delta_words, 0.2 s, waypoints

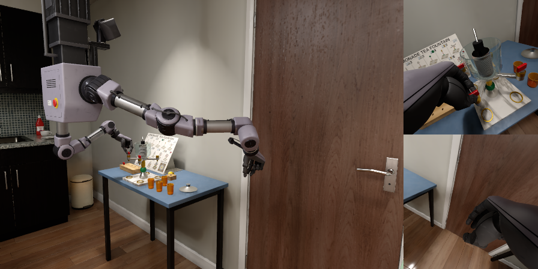R 209 321 1112, -17 96 20, 66 -4 75, 19, tips 14 30 125, 22 64 125, 5 63 125, -11 40 66, -27 38 60. L -503 359 1729, 20 96 -17, -76 4 -65, 2, tips 15 -38 124, 21 -56 125, 5 -54 125, -12 -43 56, -28 -40 50. Base. Camera 557, 0 13 99, 100 -1 0

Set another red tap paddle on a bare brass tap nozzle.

R right 0 open 1t500500500i500500500m500500500r500500499l500500500 L down 3 tipaway 0 close 2t501485494i499508497m500508496r500500500l500500500 B500500500
